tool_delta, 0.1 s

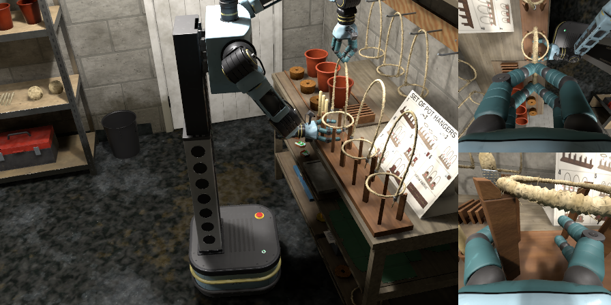R 372 1120 1659, 100 9 5, 6 -9 -99, 70, tips 18 -43 131, 19 43 131, -19 43 131, -19 -43 131. L 376 776 1636, 0 100 0, -99 0 -16, 0, tips 19 5 131, 19 -4 131, -19 -5 132, -19 5 131. Base. Camera 1931, -4 59 81, 100 7 0

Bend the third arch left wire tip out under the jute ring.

R501500500500500501498t501502500i500500500m500500500r500500500 L499499505500500500500t500495498i500509496m500510495r500491496 B500500500
